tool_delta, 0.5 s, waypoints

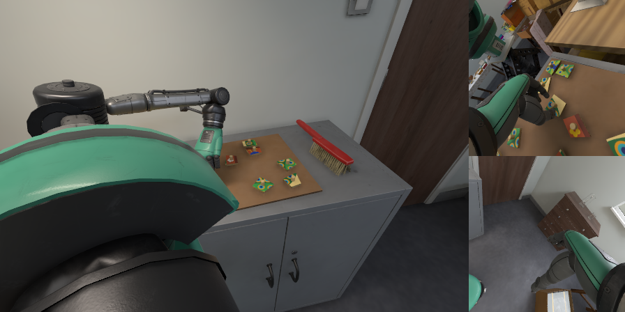R 397 153 -206, 0 100 -1, 87 0 50, 96, tips 15 -12 123, 21 106 124, 4 106 125, -13 107 122, -28 104 102. L -112 403 465, 0 100 0, 29 0 96, 15, tips 15 -26 124, 15 -68 125, 6 -44 74, -10 -40 66, -21 -39 60. Base. Head 60 35. Camera 1357, -4 60 80, 100 7 0

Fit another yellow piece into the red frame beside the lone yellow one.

R500500500t500500500i500500500r500500500 L499500523500500500489t500493500i501509500m500500500l499500500 B500500500 E500500
